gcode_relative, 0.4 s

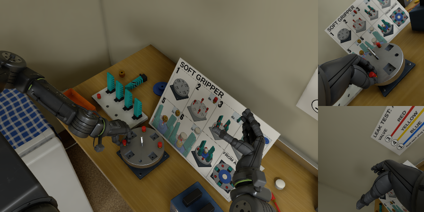R 513 -231 444, 17 97 17, 98 -15 -14, 81, tips 13 -10 103, 18 89 104, 3 90 105, -11 90 102, -24 88 86. L 427 89 82, 6 -8 -100, -97 21 -7, 6, tips 13 -29 104, 21 -47 106, 4 -48 104, -9 -36 47, -18 -35 43. Base. Camera 118 -403 998, 43 45 -78, 72 -69 0

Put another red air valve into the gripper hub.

T1 G91 G1 X0.7 Y0.0 Z-0.3
T2 G91 G1 X0.3 Y0.0 Z5.4 A0.0 B0.0 C0.0 S11.3
T2 M100 (thumb) -1.1 15.1 4.0
T2 M100 (index) 1.2 -10.8 3.1
T2 M100 (middle) 0.0 -6.4 2.0
